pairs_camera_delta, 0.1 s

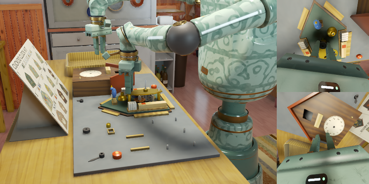R -171 -181 1291, 0 93 36, -69 27 -68, 21. L -35 -10 1114, 0 93 36, 23 -36 91, 21. Base. Camera 475, -1 -93 -36

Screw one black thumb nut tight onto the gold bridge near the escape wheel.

R: position x=+0 y=+0 z=+0 | L: position x=+0 y=+3 z=+0 rotation rx=+0.1 ry=+24.7 rz=+9.6 grip=-5 | base forward=+0 left=+0 turn_left=+0.0
